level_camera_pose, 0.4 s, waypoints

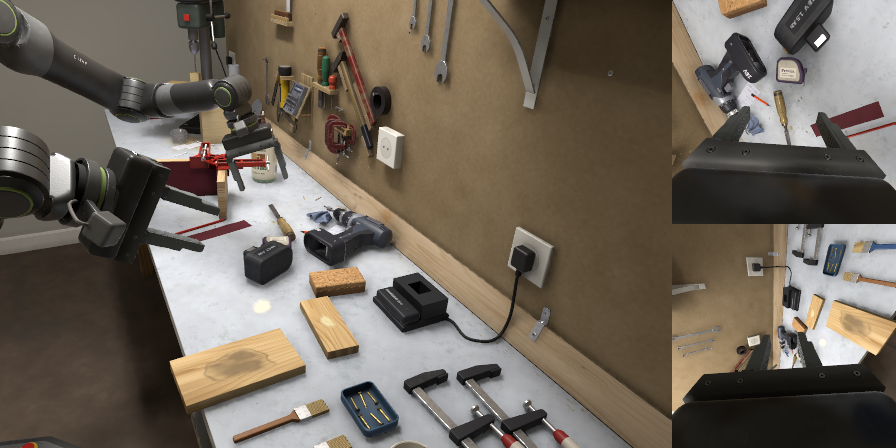R -153 280 542, 67 51 55, -37 86 -35, 38. L -153 439 1101, 31 95 -3, -95 30 -7, 96. Camera 608, 2 45 89, 100 -4 0
R462570386567551555463586465038 L462610525531595497405530493096

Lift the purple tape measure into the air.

R466559381569547554499576436038 L472628513501600491401500489096
